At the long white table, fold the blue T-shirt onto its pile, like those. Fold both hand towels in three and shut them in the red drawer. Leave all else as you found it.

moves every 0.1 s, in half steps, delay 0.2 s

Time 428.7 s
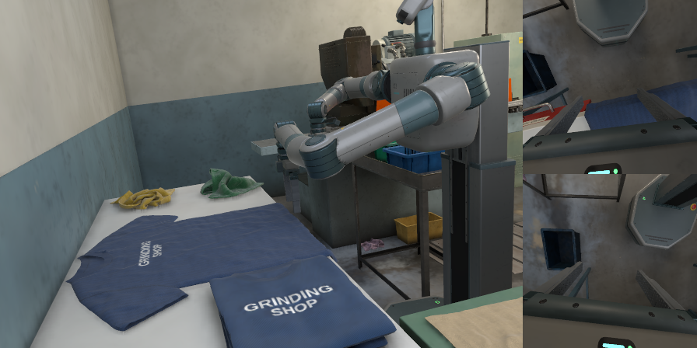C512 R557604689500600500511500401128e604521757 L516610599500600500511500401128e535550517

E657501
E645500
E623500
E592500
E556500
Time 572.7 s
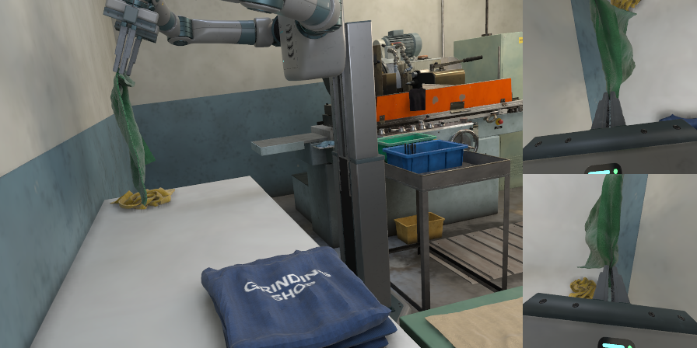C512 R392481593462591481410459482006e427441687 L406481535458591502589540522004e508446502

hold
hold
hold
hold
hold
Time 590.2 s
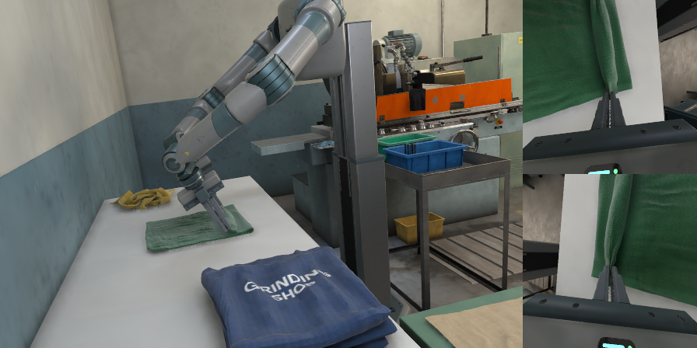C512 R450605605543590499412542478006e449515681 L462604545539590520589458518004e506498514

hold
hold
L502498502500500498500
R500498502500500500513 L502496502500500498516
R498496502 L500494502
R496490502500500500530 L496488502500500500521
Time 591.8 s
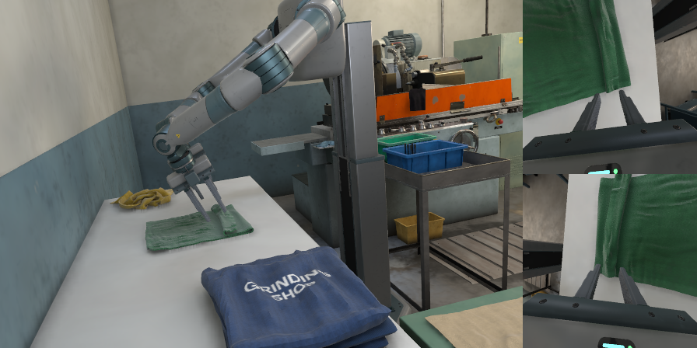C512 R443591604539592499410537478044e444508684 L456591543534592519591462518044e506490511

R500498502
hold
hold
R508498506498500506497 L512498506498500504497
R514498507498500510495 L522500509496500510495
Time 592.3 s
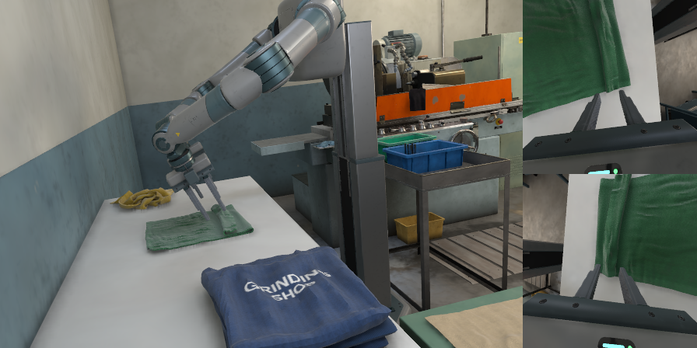C512 R443591604539592499410537478044e443507684 L456590544534592519591462518044e506489510

R522500511497498516500 L537500515495498516500
R530500513495498520497 L545502518493496522500
R539502515493498524500 L553502522493496526500
R543504516491498526497 L555504526493496528495
R545508518491498528500 L555508528493496528500
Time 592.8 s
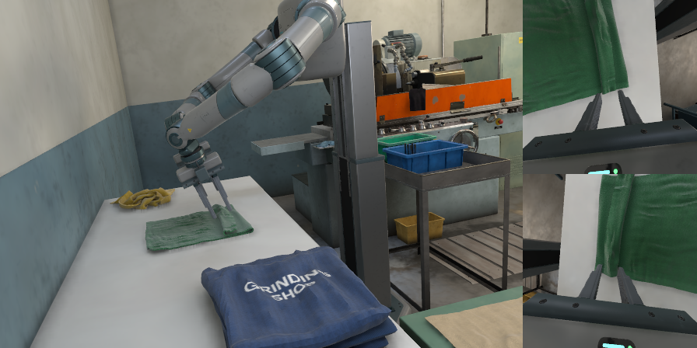C512 R447591606528596497407526476036e442508691 L462591546523596516594474521039e516488504

R545514516491498526500 L553516528493496528500
R543530516493498526500 L549530526495496526500
R539544515495498522500 L545542524495496524500
R532550513495498520500 L537548521497496518500
R526546509497498514500 L527542517497498514500e520516501
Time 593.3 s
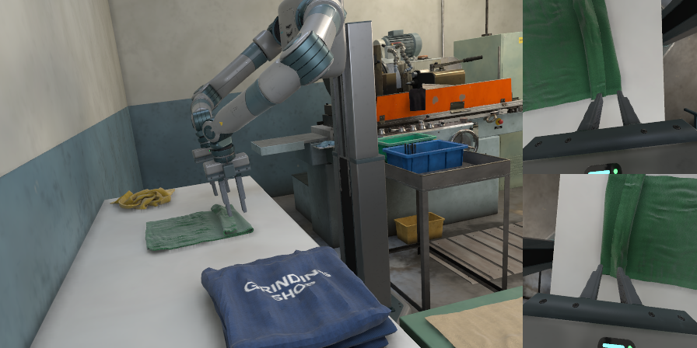C512 R455594609511599492404508474033e442511697 L472595550506599511597492524034e528487500

R518530507 L516528511
R508514506498500504500
L504504506500500502500
hold
L502498502
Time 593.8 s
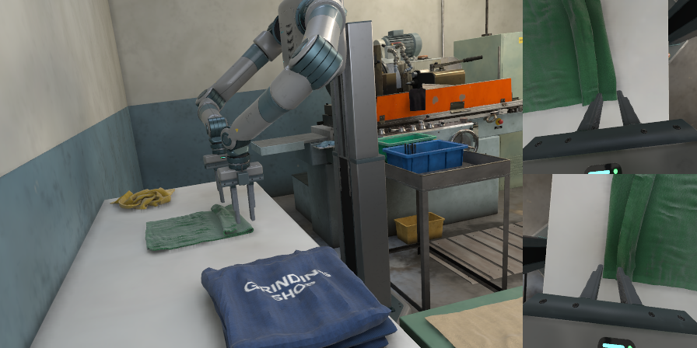C512 R459602610503599490404500473033e445516699 L476602553498600510597500525034e533490500

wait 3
R500498500 L500498500
hold
hold
R500498502
hold
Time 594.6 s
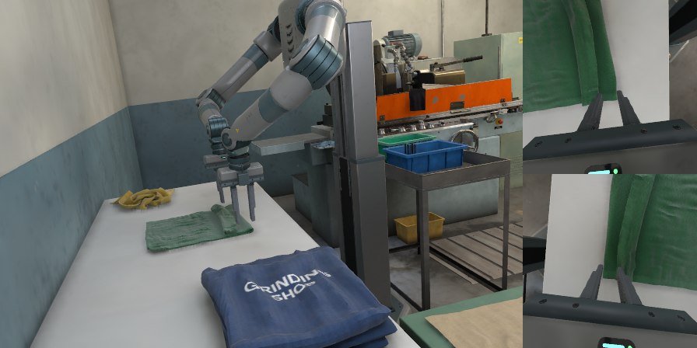C512 R459602610503599490404500473033e446516699 L476602552497599510597500525034e533490499

hold
R502506508 L502504502
R504514510 L506512502
R506520514 L508518502500498500500
R506520514 L508518502
R504514512 L506512502
L504506502
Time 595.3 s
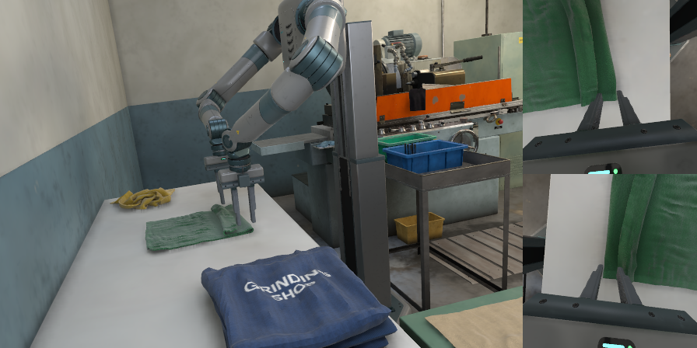C512 R460604611503599490404500473033e446517700 L477604552497599510597500525034e534491500

hold
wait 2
L502498502
R502504502 L502504502
R502510502 L502510502
R502516500 L502516502
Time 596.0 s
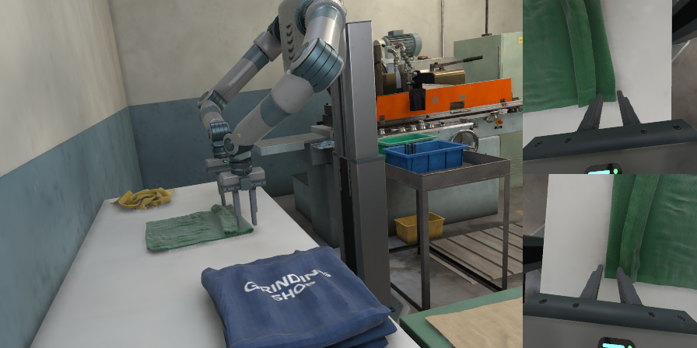C512 R460606612503599490404500473033e447518701 L477606552497599510597500526034e534492500

R502516500 L502518502
R502514500500498500500 L502514500
R502510502 L500508502
L500504502
R502502502
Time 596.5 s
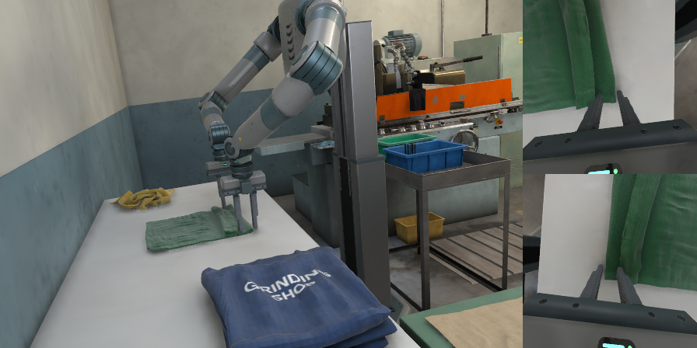C512 R460609612503599490404500473033e448519700 L477609552497599510597500526034e533494501

hold
L502502502
hold
R502504502
hold
R502502502
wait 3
R500504502500500500493 L500502502500500500493
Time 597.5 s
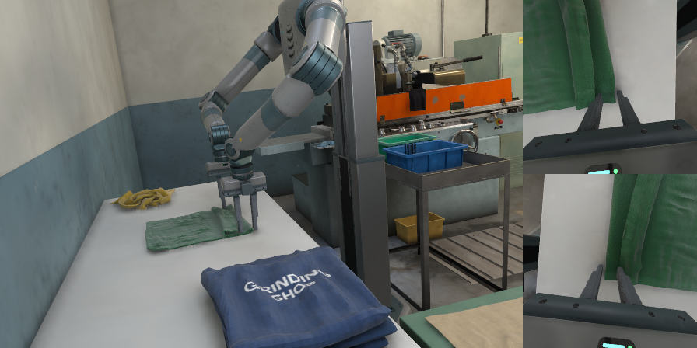C512 R460609612502599490404499472033e448519700 L477609552497599510597500526034e533494501

R498502502 L498502500
R496502500500500500487 L496502500500500500490
R494502500 L496500500
R492502500500500498480 L496502500500500498490
R494502502 L494502500500500498490
R494504502500500498493 L494502500500500498496
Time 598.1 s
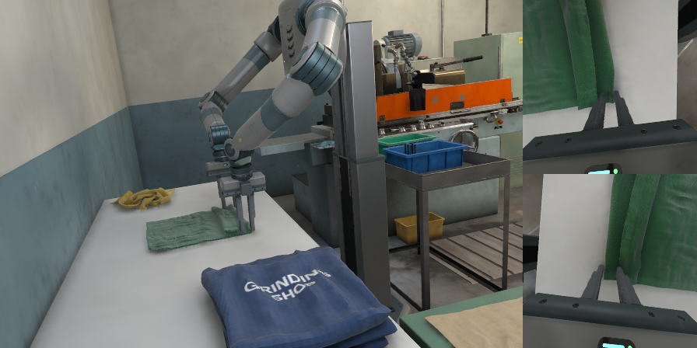C512 R459609611502599490404499473014e448519699 L476609552496599510597501526012e533494501

R494504502 L494502500
R494502502 L494502500
R492502502 L492502500
hold
R494504502
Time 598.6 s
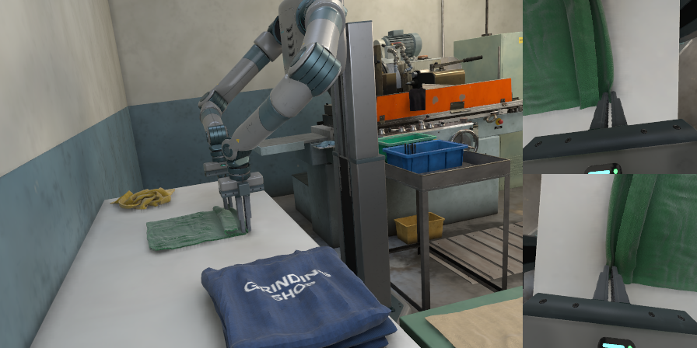C512 R458609611503599490404500472006e447518699 L475609552498599510597500526007e532494502

hold
hold
L500502500
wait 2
R500490504502506502500 L500488500500504502500
R498476504502512502500 L498472498500508502500
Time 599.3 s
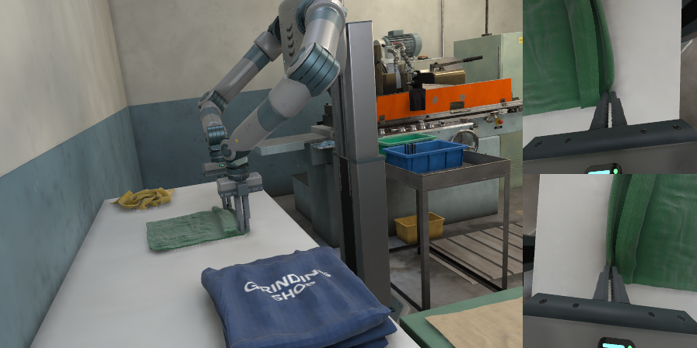C512 R457609611503599490404500472006e447518699 L475609552498599510597500526007e531494502

R498456504 L496452496
R498438504500508500500 L496436498500506500495
R500424504 L496422500
R500416504 L496414500
R502412504 L496410500
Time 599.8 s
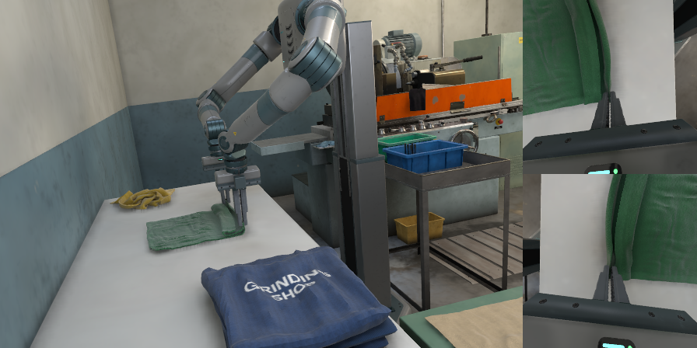C512 R456600611502600490402500478006e445515700 L474600551497599510598500522004e533489499

R500410504 L494408500
R502410502 L494408500e503456486
R500410502 L492410500e501456486
R502414502 L494414500
R500420504 L496420500
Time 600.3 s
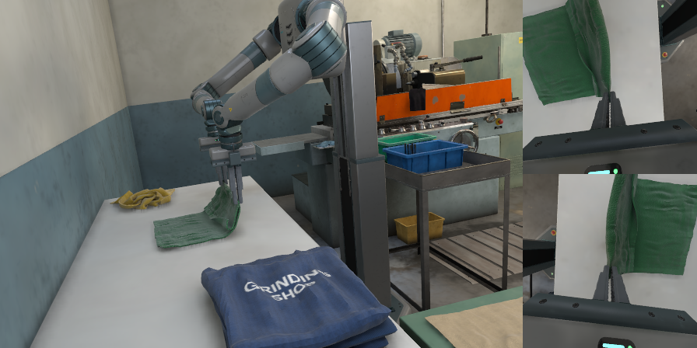C512 R456582611502599490402499478006e439507701 L472582550497599510598501522004e536481496

R502432502 L496432502
R502448502 L498446500
R502468502 L500468502
L500484502
hold
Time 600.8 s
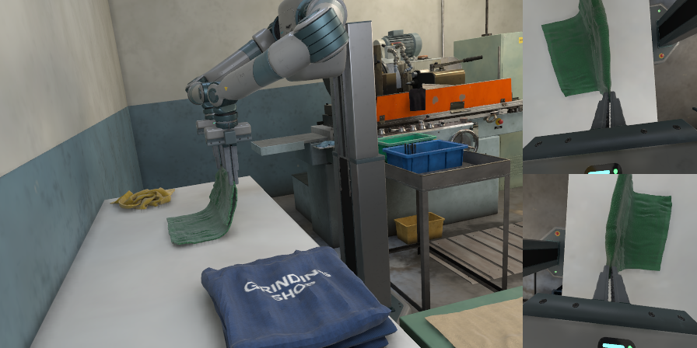C512 R456570611502599490402500478006e436502701 L471569550497599510598500522004e537476494

hold
hold
hold
hold
L502498504
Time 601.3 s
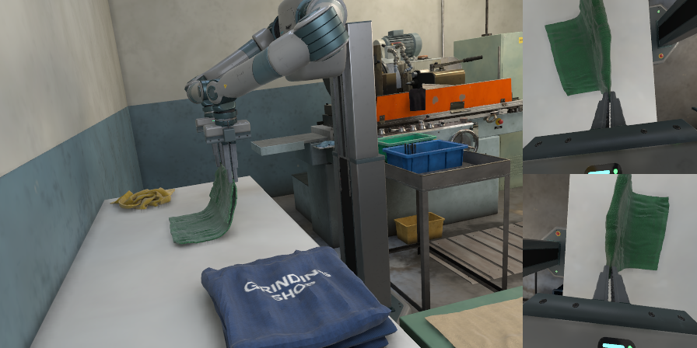C512 R456569611502600490402500478006e436501701 L471569550498599510598500522004e537475494

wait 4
R500496502500500494500 L502498502500500496500
R498496500502500490500 L500498502502500490500
R494496500503500482500 L498498502503500482500
R492498500505498476500 L496498502505502476500
R490496500505498470500 L494496502507502470500
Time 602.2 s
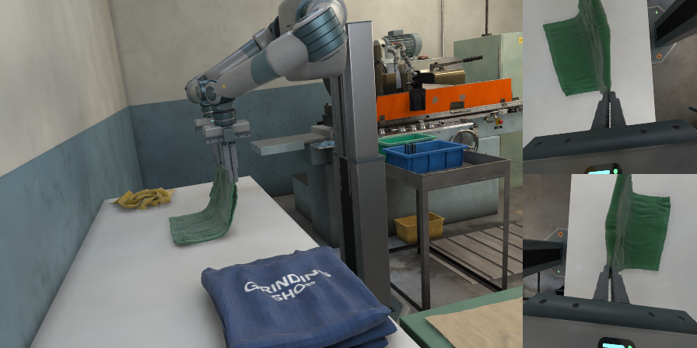C512 R456568611505599491402503478006e436501701 L471569550501599511597497522004e536475494

R490496500505498468500 L494496500507502468500
R490496498507498468500 L494496500507502466500
R490496498507498468490 L496496500507502466500
R490498498507498466500 L496496500507502466500
R490496500507498466500 L496496500507502466500
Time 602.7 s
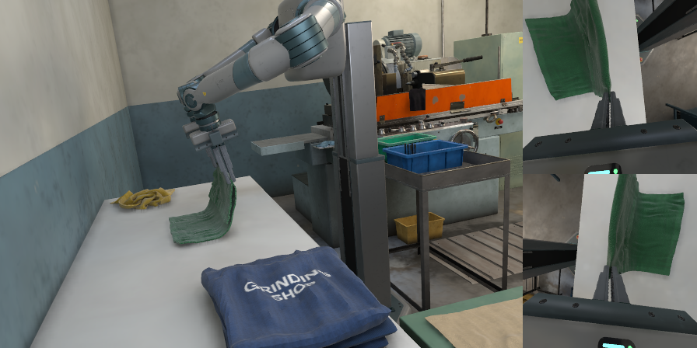C512 R454568611526596495406525477006e436500699 L469569550522596516595475520004e526477497

R490498500507498468500 L496496502507502468500
R492496500507498472500 L494496502507502470500e437512532
R492498500505500476500 L496496502505502476500
R496496500503500482500 L498496502503502480500
R498496502502500488500 L500496502
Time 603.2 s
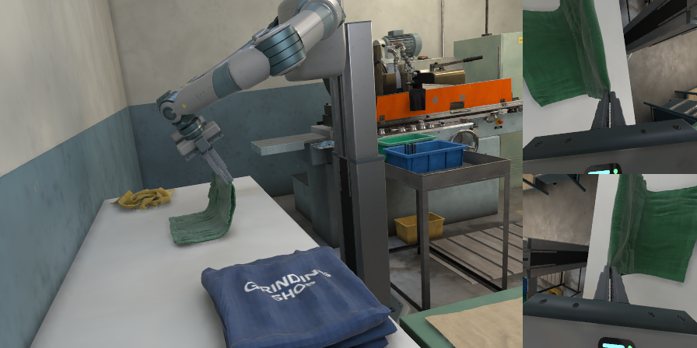C512 R451568610549587501415548478004e437501692 L468568549545587521586452517004e512481504

hold
R502498504
hold
hold
hold
